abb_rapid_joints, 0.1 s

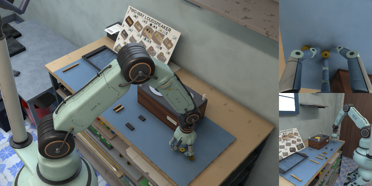R joints 26 39 104 6 31 -106, 430 -220 25, 0 0 -100, 26 96 0, 35, tips 0 -25 146, 22 13 146, -22 13 146. Torso joints 288. Base. Camera -233 -644 1115, 49 52 -70, 73 -68 0
MoveAbsJ [26.0,38.6,103.8,6.2,31.4,-105.9], vmax, fine, tool0;
g_MoveTo 34.6;
Set_thumb [0.0,-24.9,145.9];
Set_index [22.2,12.8,146.3];
Set_middle [-21.9,12.7,146.2];
Set_torso [287.8];
Set_base [0.0,0.0,0.0];

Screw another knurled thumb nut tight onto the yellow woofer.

g_MoveTo 28.1;
Set_thumb [0.0,-22.5,146.0];
Set_index [18.8,11.1,146.2];
Set_middle [-18.4,11.1,146.2];
